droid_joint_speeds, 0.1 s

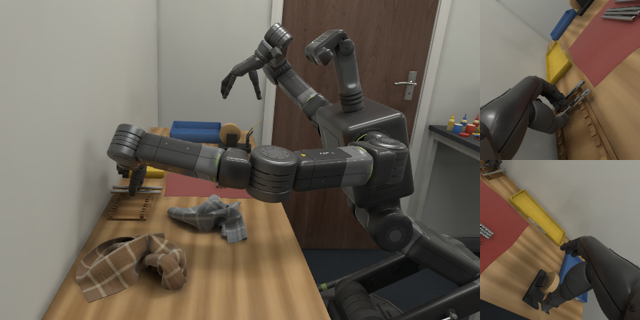R joints 151 54 -78 123 -82 109 -117, 413 -226 1024, 0 -18 -98, 100 0 0, 96, tips 15 -12 123, 21 106 124, 4 106 125, -13 107 122, -28 104 102. L joints 110 27 -83 44 134 -74 -84, 714 138 831, 20 -26 -95, 5 97 -25, 15, tips 15 -32 125, 24 -62 126, 6 -61 125, -10 -40 66, -22 -39 60. Torso joints 97. Base. Camera 539 1079 1231, -10 -94 -32, -100 8 6

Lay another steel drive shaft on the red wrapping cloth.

[0.00, 0.00, 0.00, 0.00, 0.00, 0.00, 0.00, 0.00, 0.000, 0.000, 0.000, 0.000, 0.000, 0.000, 0.000, 0.000, 0.000, 0.000, 0.000, 0.000, 0.000, 0.000, 0.000, -0.03, -0.03, 0.01, -0.06, -0.01, 0.00, -0.04, 0.85, 0.000, 0.000, 0.000, 0.000, 0.000, 0.000, 0.000, 0.000, 0.000, 0.000, 0.000, 0.000, 0.000, 0.000, 0.000, 0.000, 0.000, 0.000, 0.00]
